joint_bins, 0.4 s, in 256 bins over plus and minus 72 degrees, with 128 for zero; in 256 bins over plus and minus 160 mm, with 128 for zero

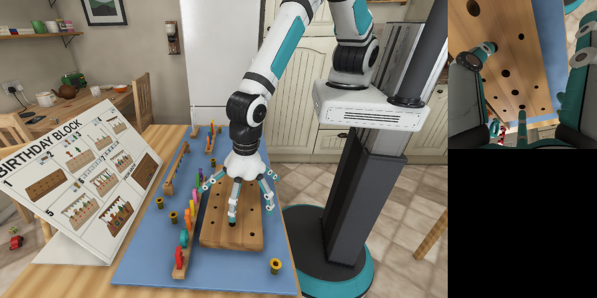R joints -58 43 98 0 39 -60, 358 473 63, 0 0 -100, -46 89 0, 148, tips 0 -82 147, 112 -37 129, 48 66 147, -48 66 147, -112 -37 129. Torso joints 766. Base. Camera 284 905 473, 24 -83 -51, -96 -27 -2

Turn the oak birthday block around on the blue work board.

128 131 127 128 125 128 239 128 128 128 128 128 128 128 128 128 128 128 128 128 128 128 128 128 128 128
